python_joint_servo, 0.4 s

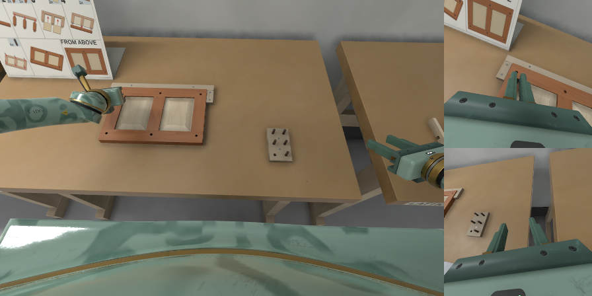R joints -54 66 22 125 -156 19 27, 367 -398 1006, 79 22 -58, 26 -97 -1, 46. L joints 68 51 -107 83 10 -47 -59, 589 381 933, 80 16 -57, 19 -98 0, 7. Torso joints 451. Base. Camera 97 1 1469, 47 1 -88, 2 -100 0
right.servo_j([-0.942, 1.150, 0.387, 2.173, -2.717, 0.339, 0.477])
right.gripper.move(0.046)
left.servo_j([1.184, 0.898, -1.870, 1.456, 0.178, -0.816, -1.029])
left.gripper.move(0.007)
torso.move(0.451)
base.move(0.000, 0.000, 0.000)

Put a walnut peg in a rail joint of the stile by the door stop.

left.servo_j([1.198, 0.808, -1.877, 1.264, 0.189, -0.688, -1.081])
left.gripper.move(0.000)
